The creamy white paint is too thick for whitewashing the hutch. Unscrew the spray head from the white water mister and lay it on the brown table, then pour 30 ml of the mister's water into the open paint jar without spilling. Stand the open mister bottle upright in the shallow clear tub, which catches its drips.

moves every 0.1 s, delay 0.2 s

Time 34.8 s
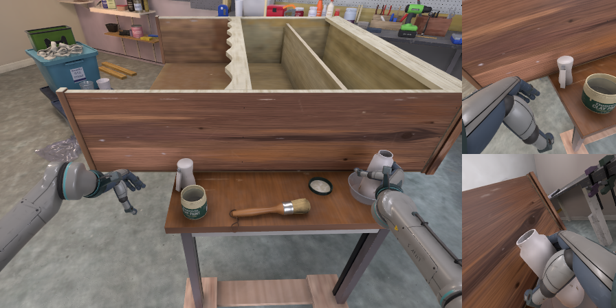C538 R616634400477528593597498525088t507495621i525600620m504595627r490592621l474598600e591608266 L438639372539592505512500401080t510499622i521405622m504405623r487405620l472406602e392609263

Rt500502500i498500500r499506500
Rt500502500r499507499
Rr499507498
Ri499500500
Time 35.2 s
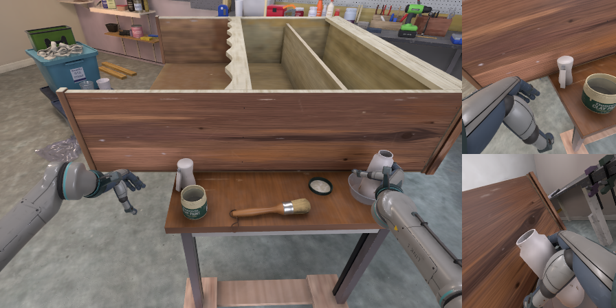C538 R616634400477528593597498525093t506491621i522604619m503605623r488599621l472602598e591608266 L438639372539592505512500401080t510499622i521405622m504405623r487405620l472406602e392609263

R501500499r500503499
R502499494
R503498487
R506496477
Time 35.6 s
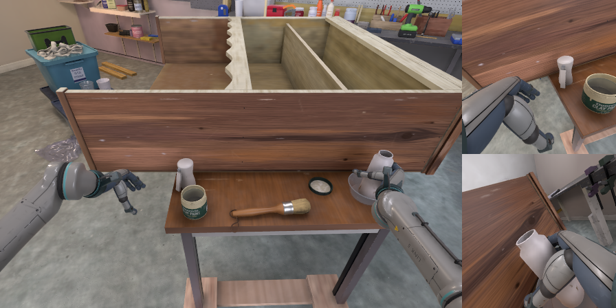C538 R616634400477528593597498525093t505492621i521604619m503605623r487605619l472602598e591608266 L438639372540592505512500401080t510499622i521405622m504405623r487405620l472406602e392609263

R509494467
R510492461e536502459
R510489458e533499457
R510485458e530494458
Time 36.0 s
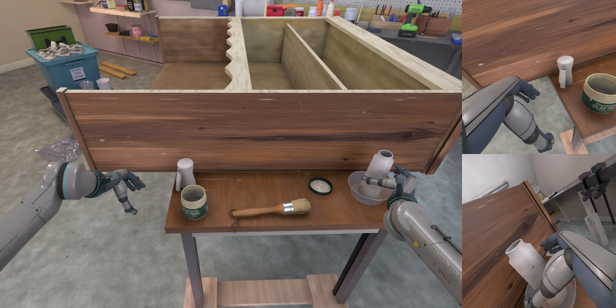C538 R619632391477528593597498524093t505492621i521604619m503605623r487606619l472602598e603609255 L438639372540592505512500401080t510499622i521405622m504405623r487405620l472406602e392609263

R509484461e525490461
R507487470e517491470
R505491482e509495482
R502496492
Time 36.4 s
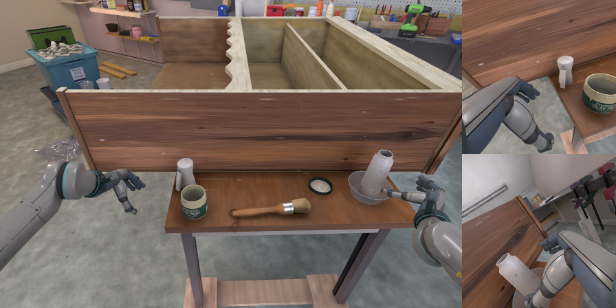C538 R623626371477528593597498524093t505492621i521604619m503605623r487606619l472602598e617607237 L438639372540592505512500401080t510499622i521405622m504405623r487405620l472406602e392609263

hold
hold
hold
hold
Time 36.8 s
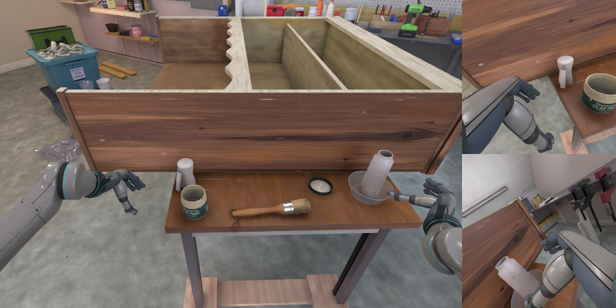C538 R624624368477528593597498525093t505492621i521604619m503605623r487606619l472602598e619605232 L438639372540592505512500401080t510499622i521405622m504405623r487405620l472406602e392609263

hold
R500500500
hold
hold
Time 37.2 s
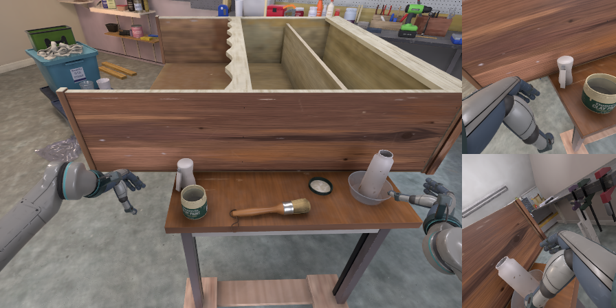C538 R624624368477528593597498525093t505492621i521604619m503605623r487606619l472602598e619605232 L438639372539592505512500401080t510499622i521405622m504405623r487405620l472406602e392609263

hold
hold
hold
hold
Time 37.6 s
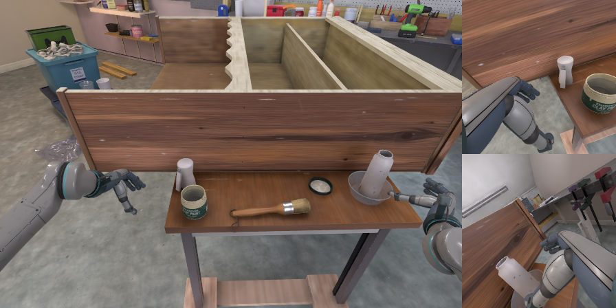C538 R624624368477528593597498525093t505492621i521604619m503605623r487606619l472602598e619605232 L438639372539592505512500401080t510499622i521405622m504405623r487405620l472406602e392609263

hold
hold
hold
hold
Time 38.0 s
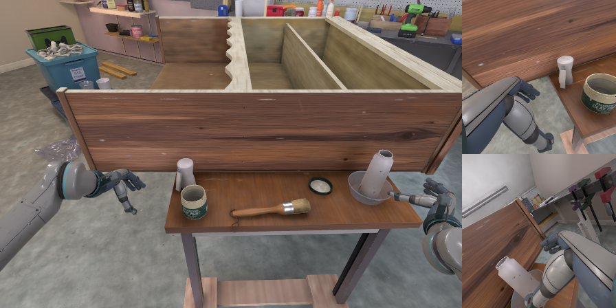C538 R624624368477528593597498525093t505492621i521604619m503605623r487606619l472602598e619605232 L438639372539592505512500401080t510499622i521405622m504405623r487405620l472406602e392609263

done
